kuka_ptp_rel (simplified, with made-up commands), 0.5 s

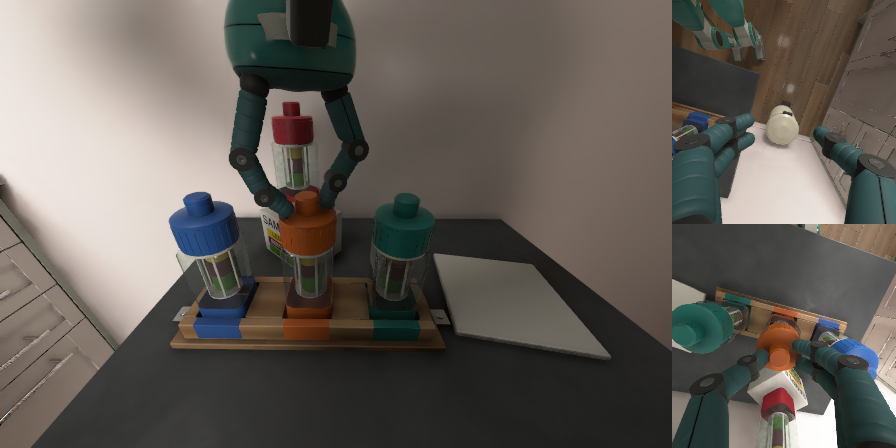R joints 89 50 -67 114 92 -91 -2, 387 -80 175, -1 4 -100, 9 100 4, 26, tips 0 -24 145, 12 17 146, -12 20 147. L joints 85 78 -61 118 104 -97 -38, 376 261 229, -7 4 -100, 15 99 3, 65, tips 0 41 145, 12 -40 147, -12 -40 147. Torso joints 479. Base. Head -22 30. Camera 192 -35 258, 80 -33 -50, -38 -92 0

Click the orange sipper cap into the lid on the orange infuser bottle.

R: PTP_REL {A1 0.34, A2 0.14, A3 0.30, A4 -0.02, A5 0.51, A6 -0.32, A7 -0.02}
R: GRIP(2.2)
R: SET_thumb({thumb_x 0.0, thumb_y 2.5, thumb_z -0.7})
R: SET_index({index_x 0.0, index_y -3.9, index_z 0.2})
R: SET_middle({middle_x 0.0, middle_y -4.2, middle_z -0.8})
L: GRIP(65.7)
